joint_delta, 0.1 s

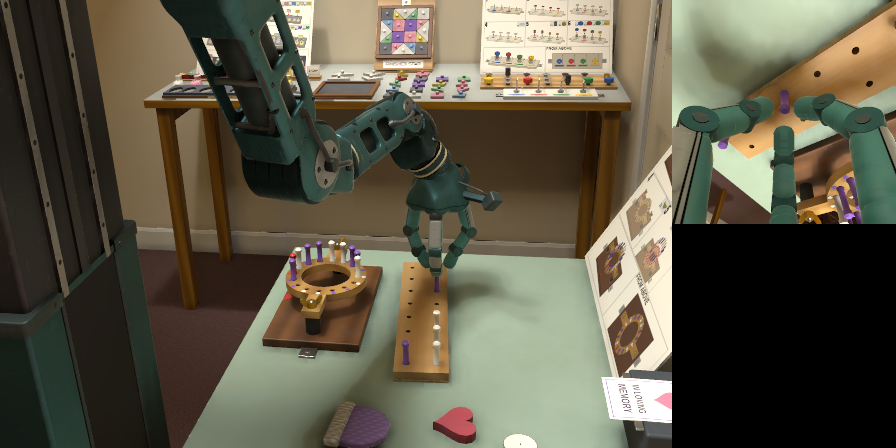R joints -73 18 73 -29 -63 -131, 262 419 67, 0 0 -100, -87 -50 0, 20, tips 0 -19 152, 16 9 152, -16 9 152. Torso joints 805. Base. Camera 336 -643 595, -19 90 -40, 98 19 -5

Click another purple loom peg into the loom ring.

R499501481495516511495t500504500i496498500m504498500 B500500500
